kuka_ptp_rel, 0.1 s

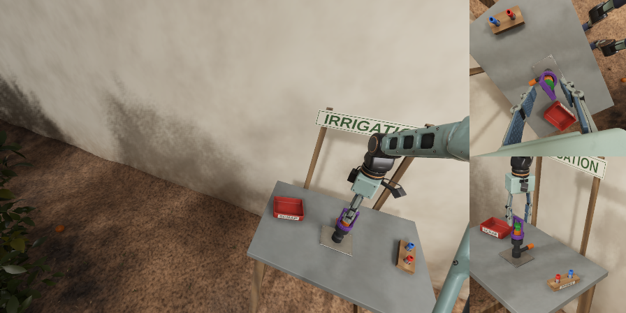R joints 17 43 25 87 -22 54 -60, 589 0 963, 0 -1 -100, -97 26 -1, 61. Torso joints 405. Base. Camera -2 172 1555, 72 34 -61, 43 -90 0

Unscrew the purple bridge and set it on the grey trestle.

PTP_REL {A1 -1.96, A2 -0.39, A3 -2.94, A4 -0.13, A5 2.48, A6 -0.26, A7 10.85}
